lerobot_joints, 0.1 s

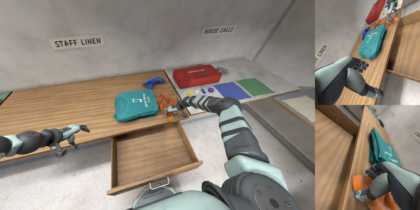R joints 88 35 43 58 6 -33 -98, 591 -255 836, 0 0 -100, 51 86 0, 55, tips 13 6 105, 18 73 105, 3 73 105, -10 74 102. L joints 157 56 5 125 20 1 -66, 451 280 1024, 1 0 -100, -88 48 -1, 71, tips 12 2 104, 18 -81 106, 3 -81 105, -11 -81 102. Torso joints 797. Base. Head -15 48. Camera 131 -20 1529, 64 -17 -75, -26 -97 0
{"right_j1.pos": 87.9, "right_j2.pos": 35.2, "right_j3.pos": 42.8, "right_j4.pos": 58.1, "right_j5.pos": 5.7, "right_j6.pos": -33.2, "right_j7.pos": -97.9, "right_grip.pos": 68, "right_thumb_x.pos": 12.5, "right_thumb_y.pos": 5.7, "right_thumb_z.pos": 104.7, "right_index_x.pos": 17.8, "right_index_y.pos": 72.9, "right_index_z.pos": 105.3, "right_middle_x.pos": 3.4, "right_middle_y.pos": 73.4, "right_middle_z.pos": 105.2, "right_ring_x.pos": -10.1, "right_ring_y.pos": 73.5, "right_ring_z.pos": 102.3, "left_j1.pos": 157.1, "left_j2.pos": 55.6, "left_j3.pos": 5.4, "left_j4.pos": 124.9, "left_j5.pos": 19.9, "left_j6.pos": 0.5, "left_j7.pos": -65.9, "left_grip.pos": 87, "left_thumb_x.pos": 12.4, "left_thumb_y.pos": 2.2, "left_thumb_z.pos": 104.4, "left_index_x.pos": 17.7, "left_index_y.pos": -81.1, "left_index_z.pos": 105.6, "left_middle_x.pos": 3.2, "left_middle_y.pos": -80.7, "left_middle_z.pos": 105.3, "left_ring_x.pos": -10.8, "left_ring_y.pos": -81.1, "left_ring_z.pos": 102.2, "t1.pos": 797.2, "forward.pos": 0.0, "left.pos": 0.0, "turn_left.pos": 0.0, "pan.pos": -15.1, "tilt.pos": 48.0}

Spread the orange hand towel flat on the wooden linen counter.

{"right_j1.pos": 86.0, "right_j2.pos": 34.1, "right_j3.pos": 43.1, "right_j4.pos": 55.8, "right_j5.pos": 4.9, "right_j6.pos": -33.8, "right_j7.pos": -97.7, "right_grip.pos": 69, "right_thumb_x.pos": 12.2, "right_thumb_y.pos": 4.6, "right_thumb_z.pos": 104.6, "right_index_x.pos": 17.7, "right_index_y.pos": 73.1, "right_index_z.pos": 105.3, "right_middle_x.pos": 3.4, "right_middle_y.pos": 73.0, "right_middle_z.pos": 105.2, "right_ring_x.pos": -10.2, "right_ring_y.pos": 73.7, "right_ring_z.pos": 102.3, "left_j1.pos": 157.1, "left_j2.pos": 55.6, "left_j3.pos": 5.5, "left_j4.pos": 124.9, "left_j5.pos": 19.9, "left_j6.pos": 0.5, "left_j7.pos": -65.9, "left_grip.pos": 87, "left_thumb_x.pos": 12.5, "left_thumb_y.pos": 2.1, "left_thumb_z.pos": 104.4, "left_index_x.pos": 17.7, "left_index_y.pos": -80.7, "left_index_z.pos": 105.6, "left_middle_x.pos": 3.3, "left_middle_y.pos": -81.0, "left_middle_z.pos": 105.2, "left_ring_x.pos": -10.8, "left_ring_y.pos": -81.1, "left_ring_z.pos": 102.2, "t1.pos": 797.2, "forward.pos": -0.1, "left.pos": 0.1, "turn_left.pos": 0.0, "pan.pos": -15.1, "tilt.pos": 47.9}
